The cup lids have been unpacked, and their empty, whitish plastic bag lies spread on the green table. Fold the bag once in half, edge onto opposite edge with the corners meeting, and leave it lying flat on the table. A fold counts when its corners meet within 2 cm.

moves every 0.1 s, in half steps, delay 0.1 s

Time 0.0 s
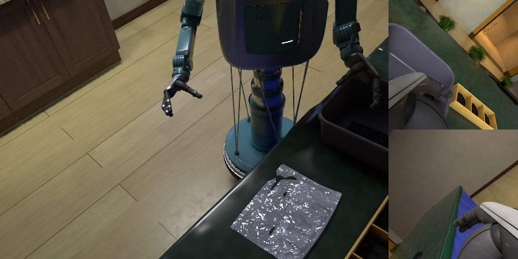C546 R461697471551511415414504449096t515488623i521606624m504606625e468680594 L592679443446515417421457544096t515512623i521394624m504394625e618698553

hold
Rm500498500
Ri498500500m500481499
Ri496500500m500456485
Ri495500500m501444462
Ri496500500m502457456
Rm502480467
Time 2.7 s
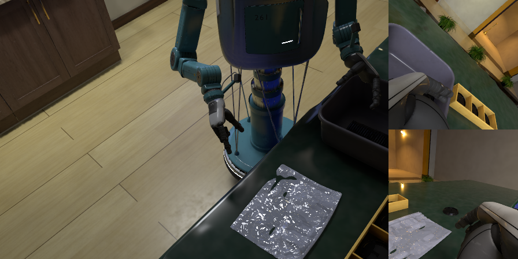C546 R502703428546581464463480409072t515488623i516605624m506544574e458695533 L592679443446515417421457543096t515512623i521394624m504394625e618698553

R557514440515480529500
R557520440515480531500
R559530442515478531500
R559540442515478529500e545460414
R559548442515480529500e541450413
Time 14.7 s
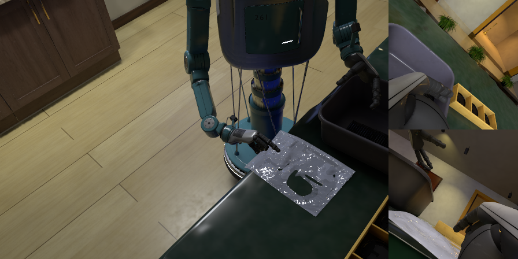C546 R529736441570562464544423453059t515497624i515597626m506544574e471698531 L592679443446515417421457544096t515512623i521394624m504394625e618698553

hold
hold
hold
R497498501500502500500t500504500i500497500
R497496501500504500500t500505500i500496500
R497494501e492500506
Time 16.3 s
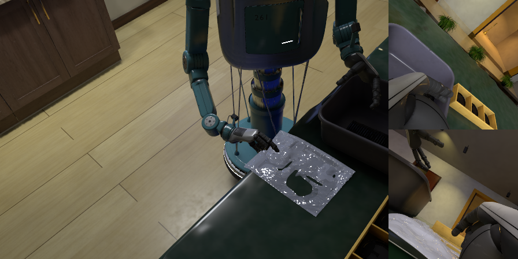C546 R529734440569562462544423453040t515510625i515586626m506544574e470698531 L592679443446515417421457544096t515512623i521394624m504394625e618699553

R496500505t500503500i500497500
R496500505t500503500i500496500
Rt500503500i500496500
R497500503t500503500i500496500
Rt500503500i500495500
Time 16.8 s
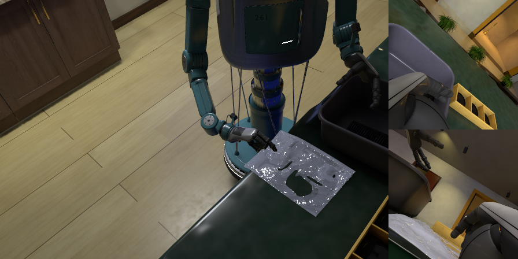C546 R528734441569562462544423453034t515514624i515581626m506544574e469698532 L592679443446515417421457544096t515512623i521394624m504394625e618699553

R496500505t501503500i500495500
Rt501504500i500495500
R497500503t500504500i500494500
R497500503t500504500i500494500
Rt500504500i500494500
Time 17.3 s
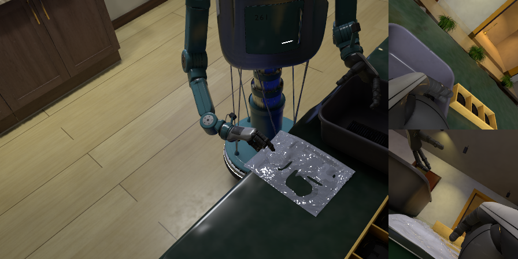C546 R527734442569562462544423453026t515518624i515575626m506544574e469698533 L592679443446515417421457544096t515512623i521394624m504394625e618699553

R499500504t500504500i500493500
R497500503t500504500i500493500
R497500503t500505500i500493500
R497500503t500505500i500493500
R497500503t499505500i500493500
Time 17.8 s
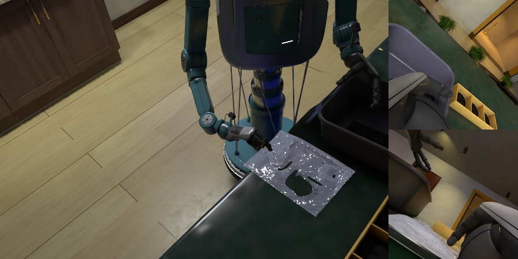C546 R527734443569562462544423453015t516524625i516564626m506544574e468698534 L592679443446515417421457544096t515512623i521394624m504394625e618699553

R497500503t499505500i500493500
R499500504t500505500i501493500
R499500504t500505500i501493499
R497500503t500505500i501492499
Rt500505500i501493498
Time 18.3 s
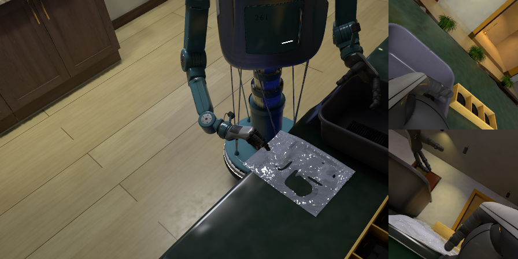C546 R526734443569562462544423453004t515531625i516556626m506544574e468698535 L592679443446515417421457544096t515512623i521394624m504394625e618699553

R499500502t500506500
Rt500506500
Rt500506499
Rt501509497i501493497m500500499
Rt501515495i502487495m500500497
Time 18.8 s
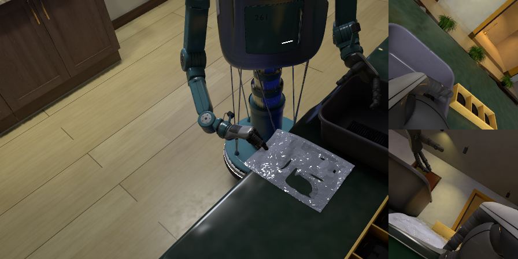C546 R526734444569562462544423453000t515535626i517549625m506544574e468698536 L592679443446515417421457544096t515512623i521394624m504394625e618699553

Rt502520493i503483492
Rm500500497
Rm500500497
Rm500500497
Rm500500497
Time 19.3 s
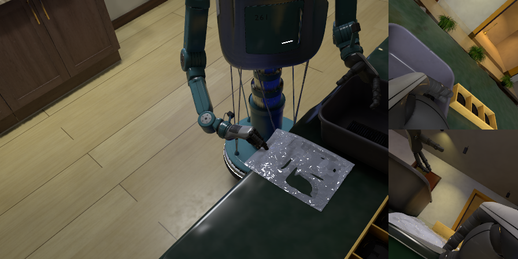C546 R526734444569562462544423453000t515536625i518549625m506544570e468698536 L592679443446515417421457544096t515512623i521394624m504394625e618699553

R498496499502498501500m500500497
R495476502509494510500m500500497
R492452504519490519500m500500497
R495438502524490523500m500500497
R500436500525492524500e393438443
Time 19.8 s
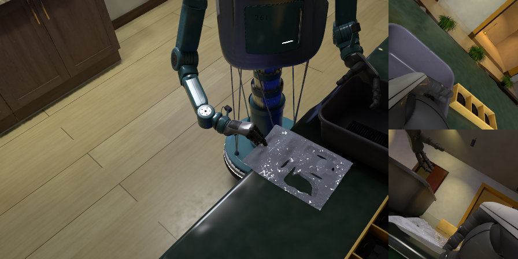C546 R525728445564571472553432449000t515536625i518549625m506544565e459696534 L592679443446515417421457544096t515512623i521394624m504394625e618699553

R503436499527496525500m500501498e406428431
R503436497527498525500e435434432
R506436494527500525500e471454439
R510438489527500526500
R517446481527502526500
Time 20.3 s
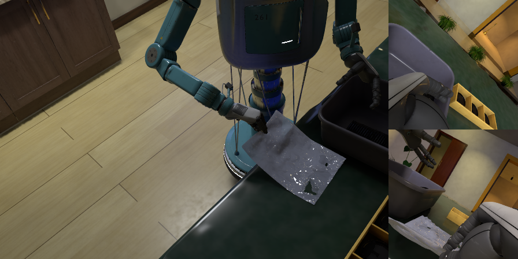C546 R525713445548587490566456439000t515536625i518549625m506545563e440681519 L592679443446515417421457544096t515512623i521394624m504394625e618698553

R527454471524502523500
R544468458514500514500
R557484446
R562502444498500499500
R558512444497500497500
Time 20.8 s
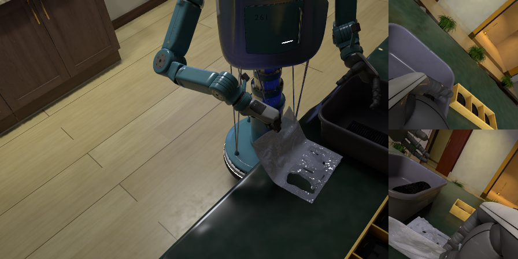C546 R535704435534594504571477433000t515536625i518549625m506545563e450677501 L592679443446515417421457543096t515512623i521394624m504394625e618698553

R549522452497500497500
R539526463
R522520480
R509508493
hold
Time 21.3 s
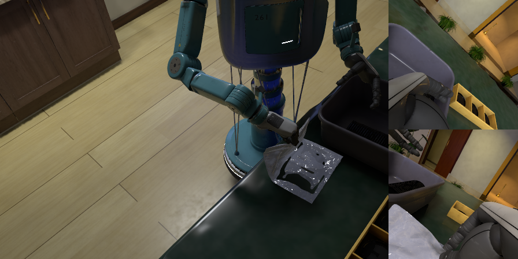C546 R545709426535594503571475434000t515536625i518549625m506545563e463677494 L592679443446515417421457543096t515512623i521394624m504394625e618698553

hold
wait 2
R519516483
R540534465498498499500
R548546460498496499500
R542552464
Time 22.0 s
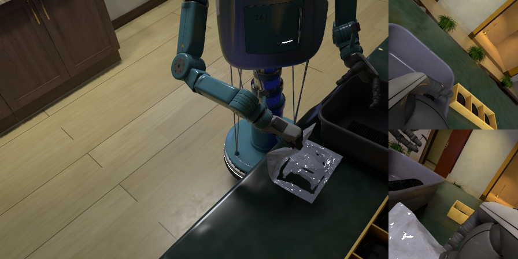C546 R549712422536593502571475434000t515536625i518549625m506545563e469677491 L592679443446515417421457544096t515512623i521394624m504394625e618698553

R534554470
R530556475
R524552479
R519544483
R509528493
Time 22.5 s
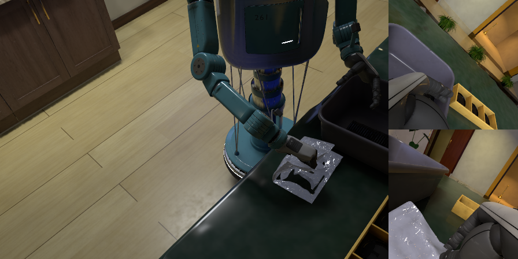C546 R557725415536593503572474435000t515536625i518549625m506545563e486674487 L592679443446515417421457543096t515512623i521394624m504394625e618698553

R503510497
hold
hold
hold
hold
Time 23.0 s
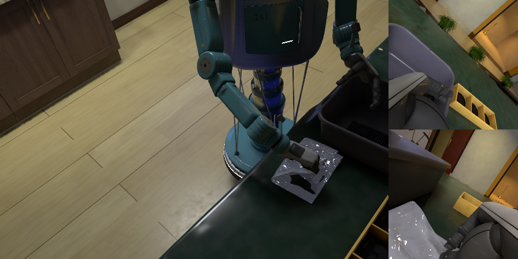C546 R559729413536593502572474435000t515536625i518549625m506545563e490673487 L592679443446515417421457544096t515512623i521394624m504394625e618698553

hold
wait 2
R505500493
R511500487
hold
hold
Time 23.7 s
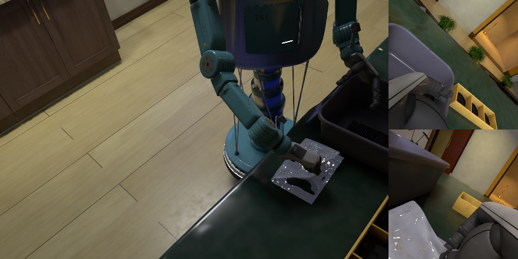C546 R560729412536593502572474435000t515536625i518549625m506545563e492672485 L592679443446515417421457544096t515512623i521394624m504394625e618698553

hold
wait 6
Rt501515495i501487495m500500501
Rt500504498i499501499m500499505
Rt501494499i499514500m500499509
Rt500491499i498517500m500501508
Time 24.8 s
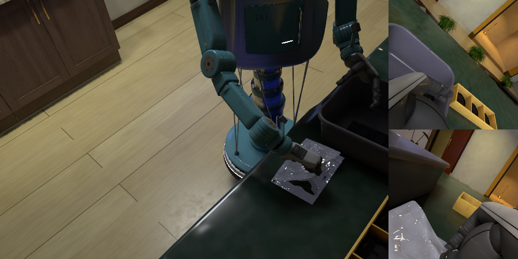C546 R560729412536593502572474435000t515536625i517549625m506545564e493671485 L592679443446515417421457544096t515512623i521394624m504394625e618698553

Rt500489500i498518500m500500503
Rt500494501i499509501m500500502
Ri500503500m500500502
Rm500500502
R501476498t500501500i500499500m500500502e483496494
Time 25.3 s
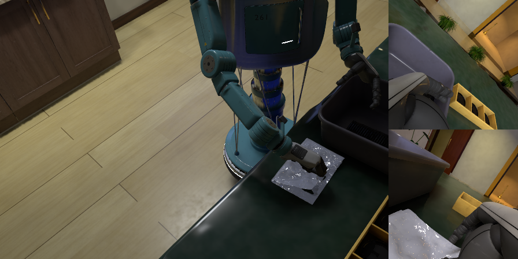C546 R560729412536593502572474435015t515526625i515568625m506544572e493671485 L592679443446515417421457544096t515512623i521394624m504394625e618698553

R503444497497500501500e463494491
R494428504496500505500
R482436521495502509500
R472450532492504510500
R468464535493504508500
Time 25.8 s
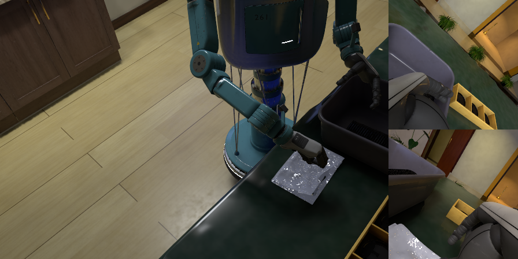C546 R559717413532595499572475435013t515527625i515567625m506544574e482671484 L592679443446515417421457544096t515512623i521394624m504394625e618698553

R477478524496502505500
R490490511
hold
hold
hold
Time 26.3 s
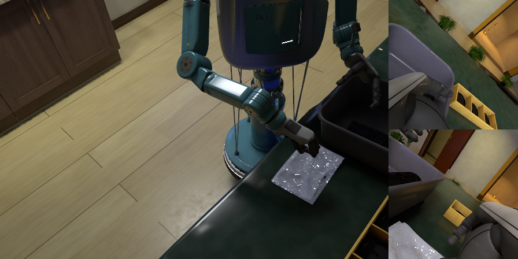C546 R554712418528596495572476435013t515527625i515567625m506544574e473673487 L592679443446515417421457544096t515512623i521394624m504394625e618698553

hold
Rt503501500i500503500m500500501
Rt526513497i500516501m499500514
Rt546532486i500548493m498523542
Rt548549470i507562481m496573547
Rt525558457i511557472m498604516
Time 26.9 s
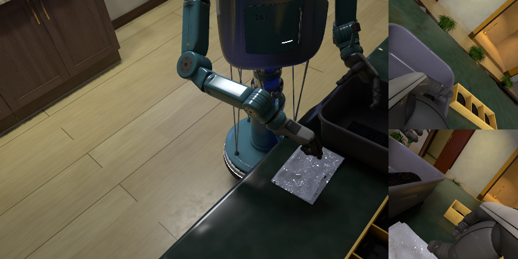C546 R554712418528596495572476435014t549544619i515597625m505551603e473673487 L592679443446515417421457544096t515512623i521394624m504394625e618698553

Rt497551460i509533477m500585491
Rt489532473i506515487
Rt493513488i502505494m501512489
Rt494505497m501507493
R503514510496496499500
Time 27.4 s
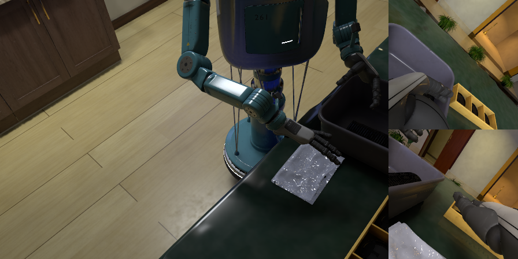C546 R554712418528596495572476435028t560602573i526643598m504649606e473673487 L592679443446515417421457544096t515512623i521394624m504394625e618698553

R508542531488488498500m500503497
R512566544482480496500t498500501
R514578545480478495500
R516582538480478495500
R519584530480480495500
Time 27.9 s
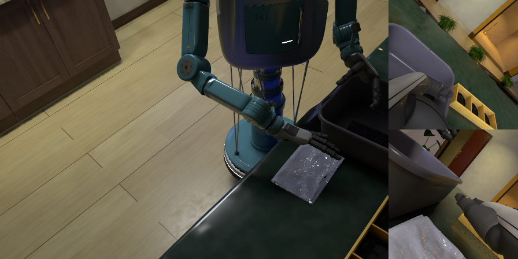C546 R556723425531594489578468447029t555604574i526643596m504653602e472678493 L592679443446515417421457544096t515512623i521394624m504394625e618698553

R517584523484484497500
R517580519
R514574515
R509566510
R505550504
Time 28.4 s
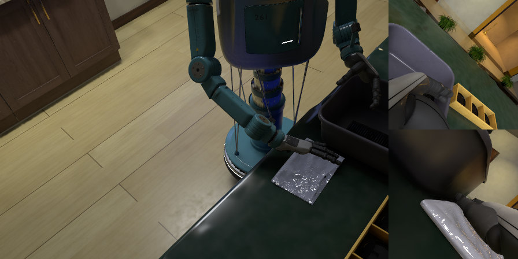C546 R561744431536592483582461459030t555604574i526643596m504653602e481684498 L592679443446515417421457544096t515512623i521394624m504394625e618698553

R502526501
hold
hold
R495488496501502504500i501499502m500498503
R485454488501506504500
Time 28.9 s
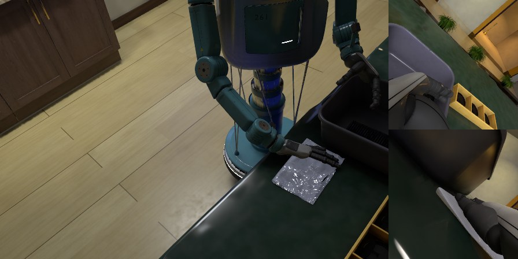C546 R562750431536592483582460459031t555604574i526644595m504655600e486686500 L592679443446515417421457544096t515512623i521394624m504394625e618698553

R474434478501514503500
R462448470503524503500m500499500
R456474463503532503500m500500499
R455490461503536503500
R454496462503536503500
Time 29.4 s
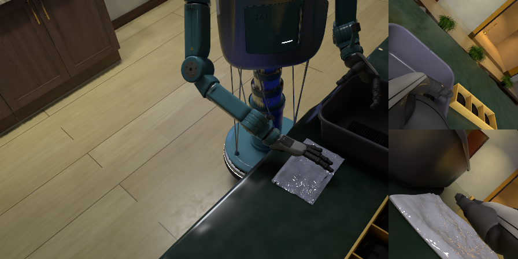C546 R553739424529593478574464444029t556604574i527643597m504653602e474683497 L592679443446515417421457544096t515512623i521394624m504394625e618698553

R456496461501536503500
R455506459501534503500i499500500
R455522452501524503500
R462540457500514500500
R480552474498508499500
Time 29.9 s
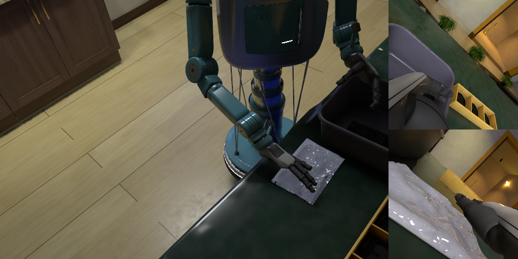C546 R541742413521594473557466425030t556604574i527643597m504653602e477687502 L592679443446515417421457544096t515512623i521394624m504394625e618698553

R492548493
R498526499
hold
Rm500499502
Ri500499501
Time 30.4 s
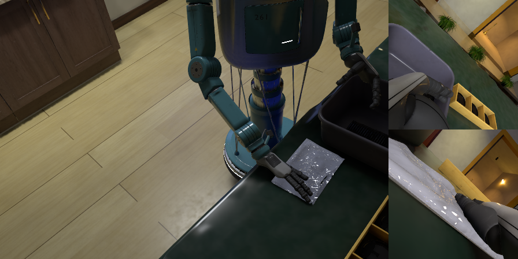C546 R539749411521593471555464424031t556604574i526644596m504655600e480684498 L592679443446515417421457544096t515512623i521394624m504394625e618698553

Rm500498503
hold
Rm500497503
Ri501499502m499497504
R499502502
R501472503m499496504
R499434502504500501500i500498502
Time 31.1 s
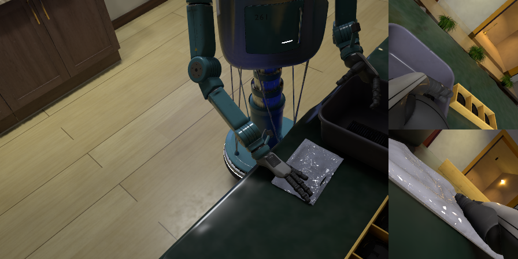C546 R539749411521593471555464424031t556604574i527644596m504655601e480684498 L592679443446515417421457544096t515512623i521394624m504394625e618698553

R491410507505500504500i500499500m500499500
R482412521508500507500i500500499m500502497
R472426537510500508500i500501498e451506519
R466438549510500508500e443504522
R460450558511500506500m501501499
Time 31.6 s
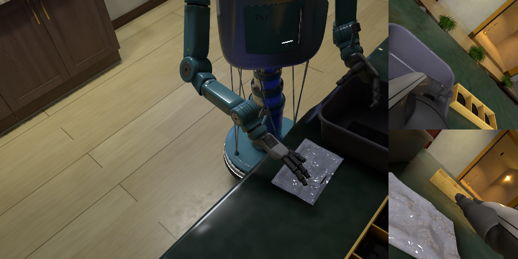C546 R535728416516596477556472422029t556604574i527643597m504652602e472687503 L592679443446515417421457544096t515512623i521394624m504394625e618698553

R460460558509500505500
R462472554507500505500
R466478547507500505500
R479488531
hold
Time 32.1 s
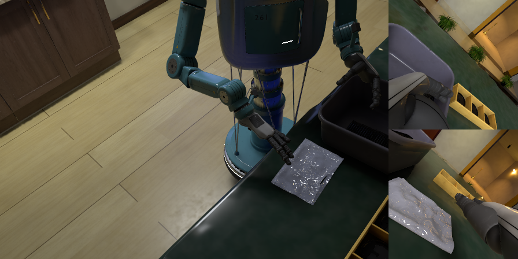C546 R525719430512598482557479421030t556604574i527643597m505653601e459688511 L592679443446515417421457544096t515512623i521394624m504394625e618699553

hold
hold
hold
hold
hold
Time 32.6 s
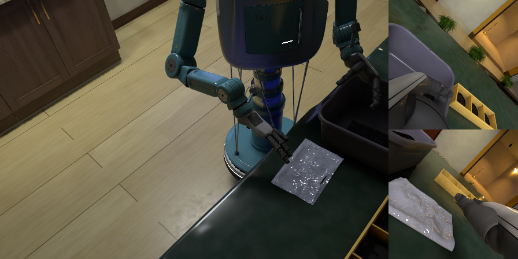C546 R525719431512598483557479421030t556604574i527643597m505653601e458688512 L592679443446515417421457544096t515512623i521394624m504394625e618699553

hold
hold
hold
hold
hold
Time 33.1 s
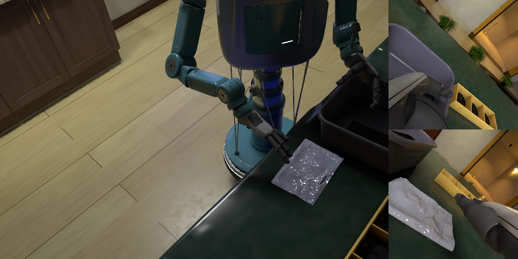C546 R525719431512598483557479421030t556604574i527643597m505653601e458688512 L592679443446515417421457544096t515512623i521394624m504394625e618699553

done
